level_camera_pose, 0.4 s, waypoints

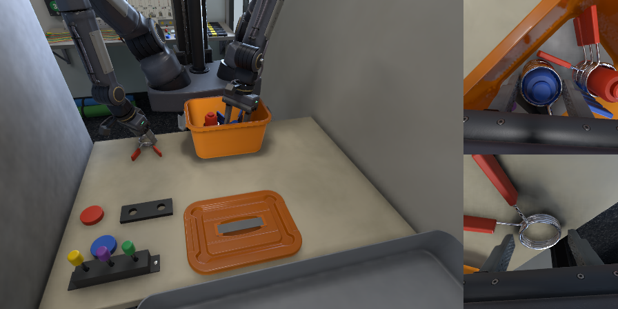R -313 530 733, 19 93 32, -86 0 52, 74. L 16 459 701, -16 98 -13, -81 -6 58, 59. Base. Camera 557, 1 64 77, 100 -1 0
R422633433519593532414500552074 L504615425484598487419494558059 B500500500

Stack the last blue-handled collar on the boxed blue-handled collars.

R422634433519593532414500552074 L504615425484598487419494558053
